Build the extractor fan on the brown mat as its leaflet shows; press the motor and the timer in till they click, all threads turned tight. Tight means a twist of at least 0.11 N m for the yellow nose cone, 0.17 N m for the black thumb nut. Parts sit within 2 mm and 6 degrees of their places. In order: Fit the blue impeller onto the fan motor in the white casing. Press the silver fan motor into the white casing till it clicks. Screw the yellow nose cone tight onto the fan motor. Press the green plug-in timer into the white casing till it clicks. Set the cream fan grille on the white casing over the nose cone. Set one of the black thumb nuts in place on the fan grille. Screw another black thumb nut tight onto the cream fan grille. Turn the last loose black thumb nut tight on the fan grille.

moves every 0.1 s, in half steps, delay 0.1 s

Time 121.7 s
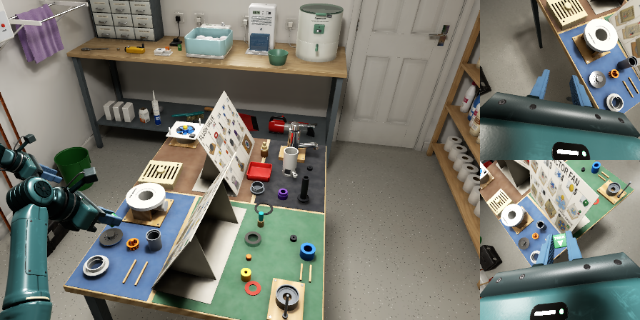C535 R427652400547575546570500429023e410641306 L349690490552575539559501420040e253670493

B502539441
B502539441
B502539441
B502539441
B502539442
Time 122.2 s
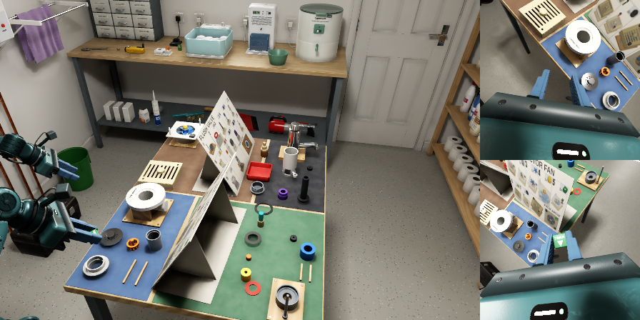C535 R419652386556575534552500415023e381641299 L364690492560575526539501408040e271670517

B502538443
B502537444
B502536446
B502535447
B502534448
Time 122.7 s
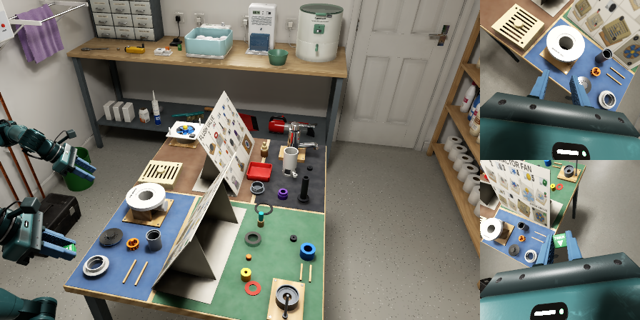C535 R410652376562575521533500405023e354641298 L379690491564575513519501402040e293670535

B501533450
B501532453
B501531455
B501529457
B501527459
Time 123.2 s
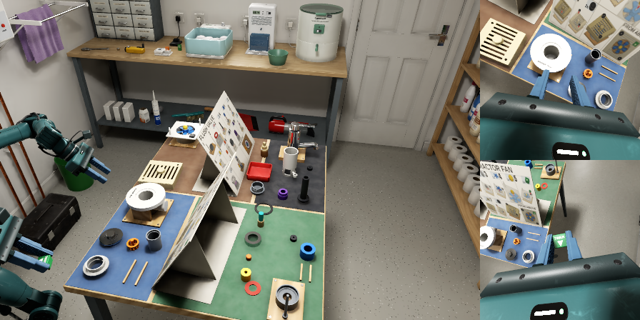C535 R400652369565575510515500401023e331641303 L391690488566575501500501400040e314670547

B501525462
B501523465
B501521468
B501519471
B500517474
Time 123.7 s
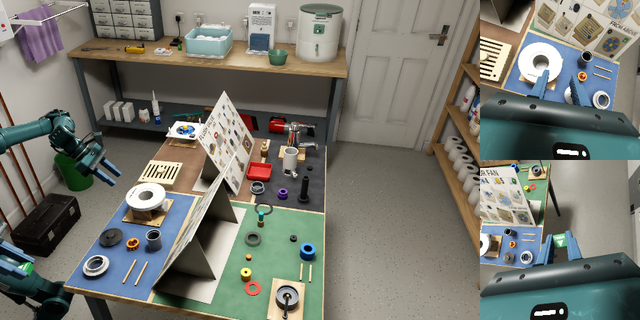C535 R392652364566575500501500400023e315641308 L399690483565575492486501401040e331670553

B500515477
B500513481
B500511484
B500508488
B500505492
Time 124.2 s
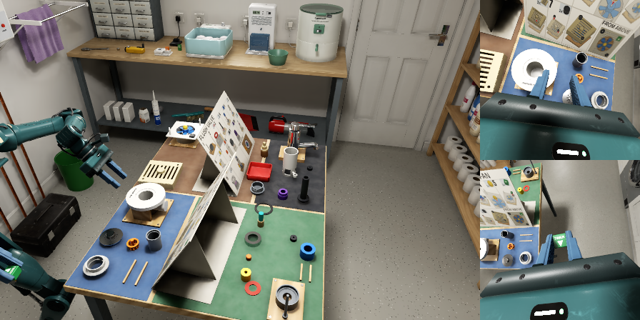C535 R387652363566575495493500400023e307641312 L403690481564575487479501402040e340670555

B500503495
hold
B500501500
B500503500
B500505500
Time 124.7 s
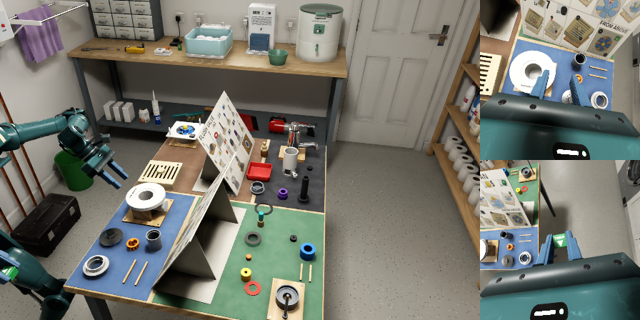C535 R386652363565575495492500400023e306641313 L404690480564575486478501403040e341670555

B500507500
B500508500
B500510500
B500512500
B500513500
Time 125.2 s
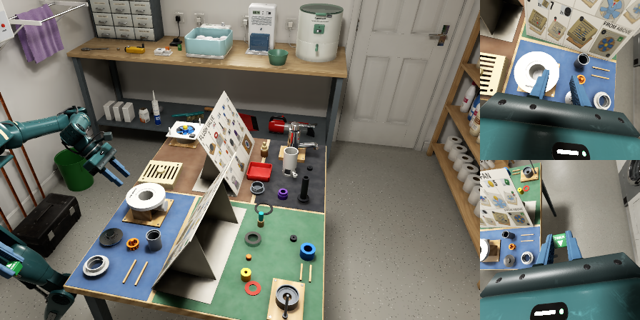C535 R387652367566575495492500400023e307641318 L405690485564575486478501403040e342670560

B500515500
B500517500
B500518500
B500520500
B500521500
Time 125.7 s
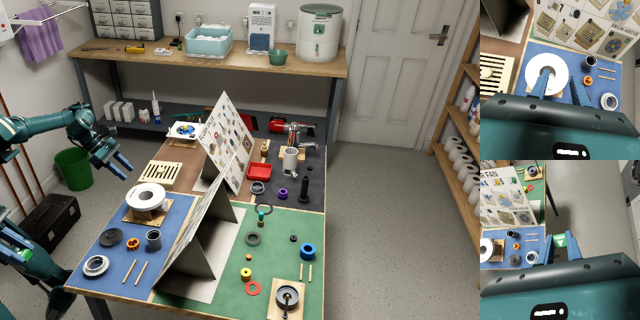C535 R388652376565575495492500400023e309641327 L406690494564575486478501403040e343670570

B500523500
B500524500
B500525500
B500526500
B500528499
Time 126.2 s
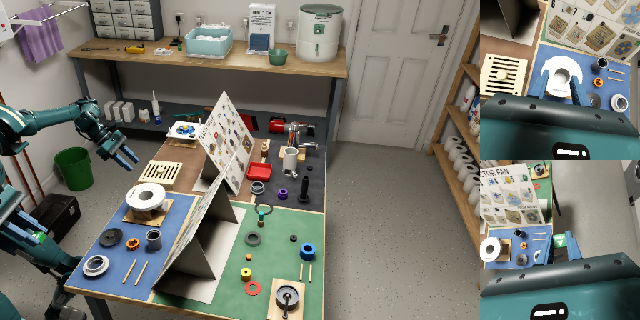C535 R390652389565575495492500400023e311641341 L408690507564575486478501403040e345670583

B500530499
B500531500
B500532500
B500533500
B500534500
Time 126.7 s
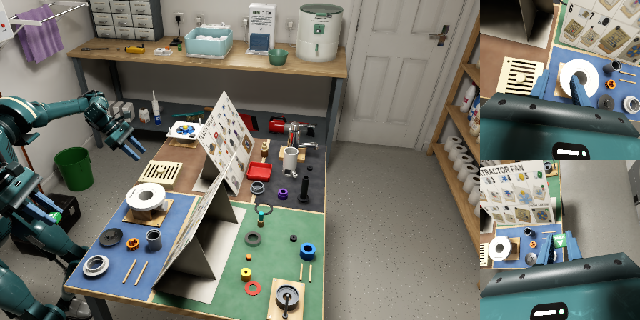C535 R393652406565575494492500400023e313641358 L411690523564575486477501403040e348670600

B500534500
B500535500
B500536500
B500537500
B500537500
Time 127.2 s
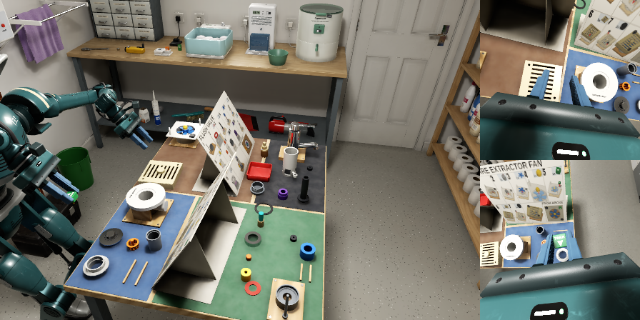C535 R396652425565575494492500400023e316641378 L414690543564575486477501403040e351670620

B500538500
B500539500
B500539499
B500539499
B500539500
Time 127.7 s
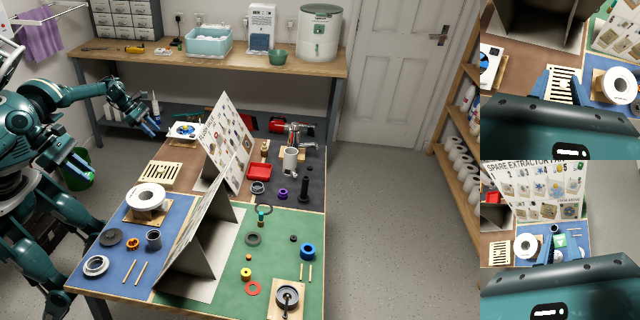C535 R399652446565575494492500400023e320641399 L418690564564575486477501403040e355670641

B500540500
B500540500
B500540500
B500540500
B500540500
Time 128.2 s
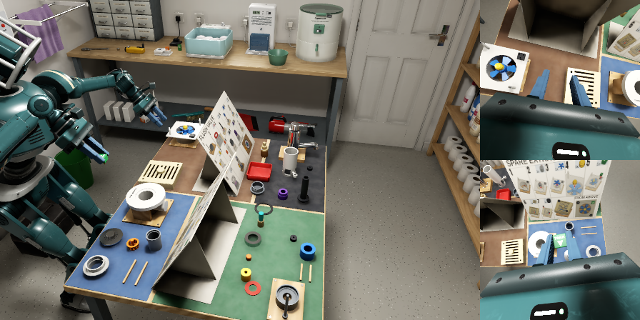C535 R403652468565575494492500400023e323641421 L421690586564575486477501403040e359670663

B500540500
B500540500
B500539500
B500538500
B500538499
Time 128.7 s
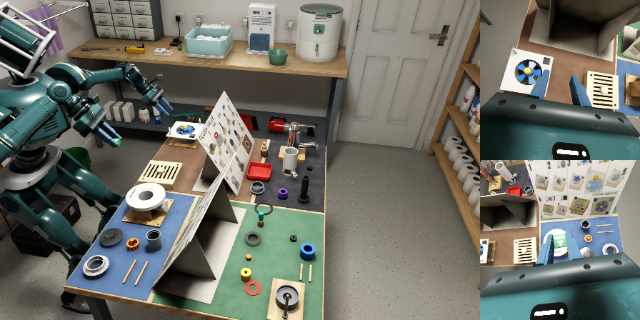C535 R407652490565575494492500400023e327641443 L425690608564575486477501403040e362670685

B500538499
B500537500
B500536500
B500536500
B500535500
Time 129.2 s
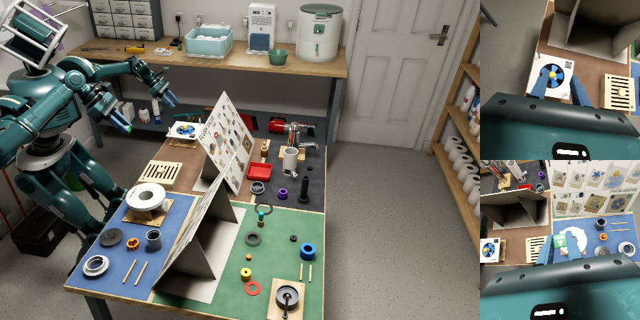C535 R410652510565575494491500400023e330641463 L428690628564575485477501403040e366670705

B500534500
B500532500
B500531500
B500530500
B500530500
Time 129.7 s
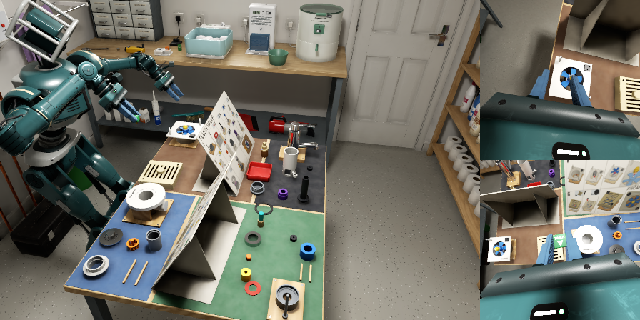C535 R413652528565575494491500400023e333641481 L431690646564575485477501403040e369670723

B500528500
B500527500
B500525500
B500524499
B500523499
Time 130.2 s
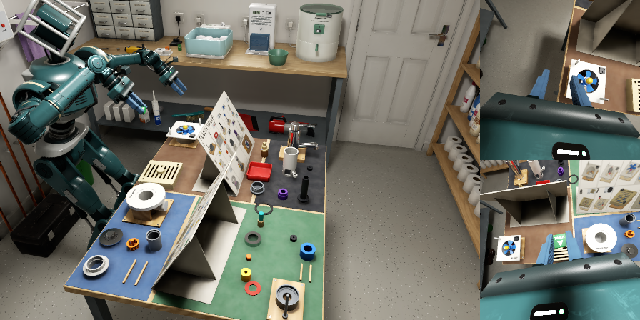C535 R415652543565575494491500400023e335641495 L434690661564575485477501403040e371670737

B500521500
B500519500
B500518500
B500517500
B500515500
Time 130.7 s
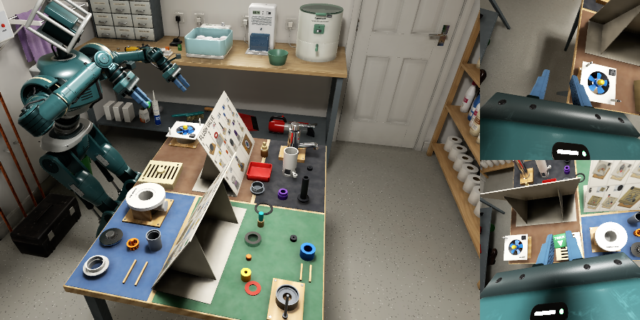C535 R417652554565575494491500400023e337641506 L436690672564575485477501403040e373670748

B500513500
B500511500
B500510500
B500508500
B500506500
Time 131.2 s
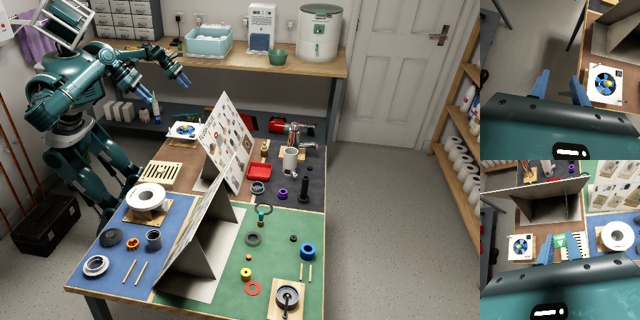C535 R418652561565575494491500400023e338641512 L437690678564575485477501403040e374670754

B500504500
B500503500
hold
hold
hold
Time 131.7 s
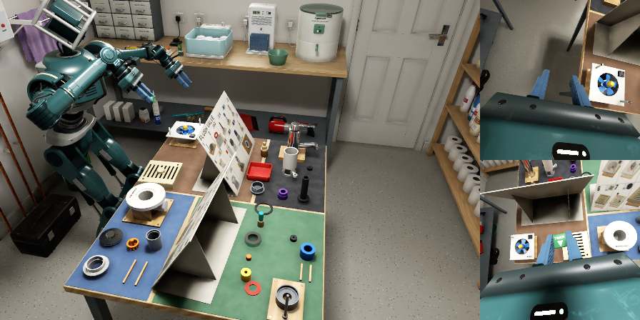C535 R418652562565575494491500400023e338641513 L437690680564575485477501403040e374670755

hold
hold
hold
R504508508
R509520518502500501500
R519538531503502503500
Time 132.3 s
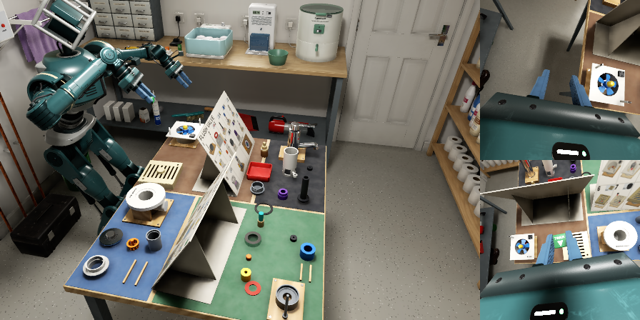C535 R419653563566575494491500400023e339642513 L437690680564575485477501403040e374670755

R528554545505502504500
R536568558508502502500
R539578567510502501500
R542584572510502501500
R544584573511500499500
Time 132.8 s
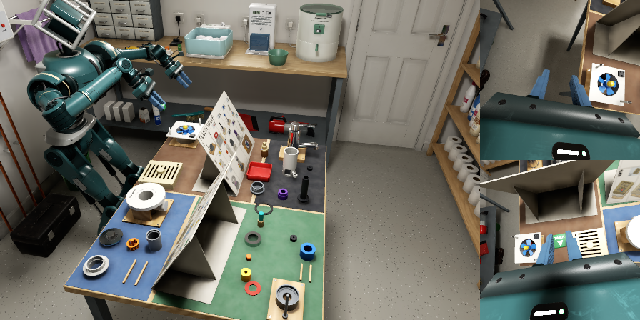C535 R428671578563577498489506401023e353647521 L437690680564575485477501403040e374670755

R544584573511500499500e554532540
R542584572508502501500e558530550
R543584570500506500500e561530559
R544584566494508500500
R539580561489508503500
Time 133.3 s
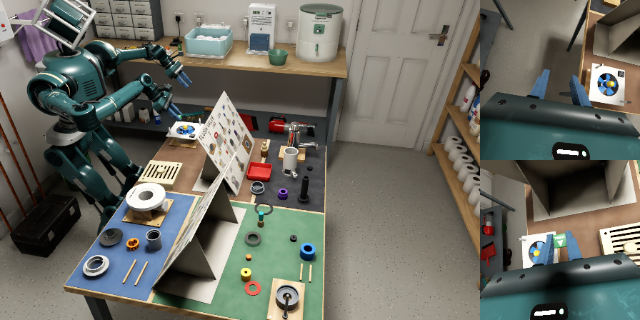C535 R440695598563578500486511402023e369656536 L437690680564575486477501403040e374671755

R534576553486510504500
R525566540487508502500
R517552526491506501500
R508534513
R503520505497500501500
